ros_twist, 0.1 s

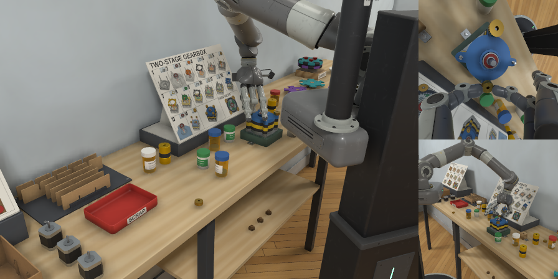R 564 63 109, -23 3 -97, -96 14 24, 17, tips 0 -23 158, 30 99 175, 0 18 161, -30 99 175. Base. Camera -662 644 647, 85 -29 -44, -32 -95 1

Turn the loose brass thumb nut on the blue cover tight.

twist: {linear: {x: 0.004, y: 0.000, z: 0.001}, angular: {x: -0.01, y: 0.00, z: -1.53}}
gripper: {position: 0.003}
thumb: {thumb_x: 0.000, thumb_y: 0.000, thumb_z: 0.000}
index: {index_x: 0.000, index_y: 0.000, index_z: 0.000}
middle: {middle_x: 0.000, middle_y: 0.000, middle_z: 0.000}
ring: {ring_x: 0.000, ring_y: 0.000, ring_z: 0.000}
cmd_vel: {linear: {x: 0.000, y: 0.000}, angular: {z: 0.00}}
